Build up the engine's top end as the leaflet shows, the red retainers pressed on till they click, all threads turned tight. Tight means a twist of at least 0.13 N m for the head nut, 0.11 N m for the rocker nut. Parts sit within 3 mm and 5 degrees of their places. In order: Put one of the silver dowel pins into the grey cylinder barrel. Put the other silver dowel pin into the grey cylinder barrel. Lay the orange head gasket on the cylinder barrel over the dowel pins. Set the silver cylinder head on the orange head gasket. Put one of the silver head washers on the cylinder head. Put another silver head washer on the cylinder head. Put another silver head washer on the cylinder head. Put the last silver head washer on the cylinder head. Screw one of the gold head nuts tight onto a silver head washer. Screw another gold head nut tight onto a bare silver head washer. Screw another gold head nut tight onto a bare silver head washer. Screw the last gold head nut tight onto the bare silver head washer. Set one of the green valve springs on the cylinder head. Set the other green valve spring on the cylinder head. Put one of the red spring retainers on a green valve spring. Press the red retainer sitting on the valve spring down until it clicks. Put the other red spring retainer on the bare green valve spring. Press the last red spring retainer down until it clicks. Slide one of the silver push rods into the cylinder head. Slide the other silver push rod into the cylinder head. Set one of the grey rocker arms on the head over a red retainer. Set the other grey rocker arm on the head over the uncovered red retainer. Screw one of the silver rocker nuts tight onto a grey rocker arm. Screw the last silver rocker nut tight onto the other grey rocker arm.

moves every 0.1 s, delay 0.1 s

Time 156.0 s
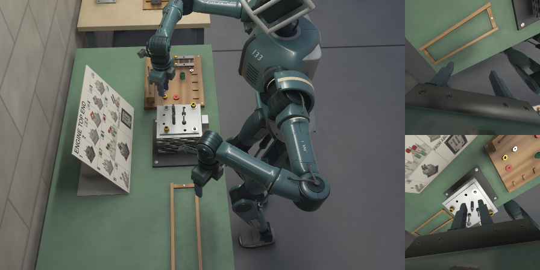C552 R471793538500600499521501598026e489744610 L510795434500600500561500579082e577751402

R495538550501461500500
R495542548500460500500
R495544546500461500500
R496546544501461500500
R496545540501462500500
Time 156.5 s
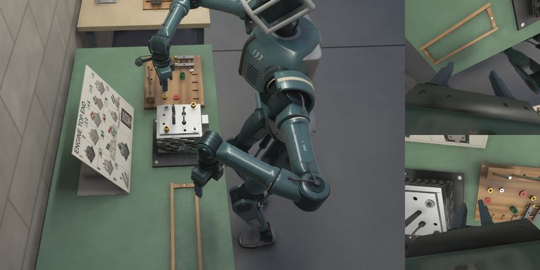C552 R468816563500600499452501588026e498755632 L510795434500600500561500579082e577751402

R497541532500466500500
R497537526500472500500
R498530517500483500500
R499521509500493501500e503504503
R500511504
